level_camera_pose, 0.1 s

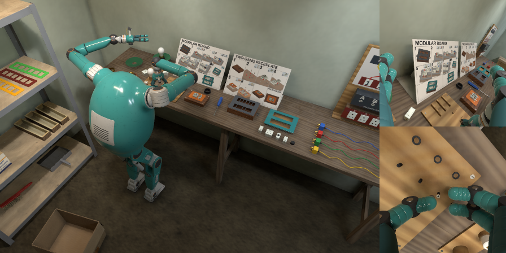R -235 1309 1619, 1 100 1, -96 1 -27, 14, tips 0 -16 130, 12 14 130, -12 15 130. L -320 1008 1815, 98 7 16, 18 -35 -92, 126, tips 0 75 145, 12 -74 147, -12 -74 147. Base. Camera 2171, 0 73 68, 100 0 0
R441827655501600501404501473014t500500500i500500500m500500500 L420752704598507516518465408126t500500500i500500500m500500500 B500500500

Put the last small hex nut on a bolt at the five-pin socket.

R442829655500600501404501473013t500501499 Lt500500501
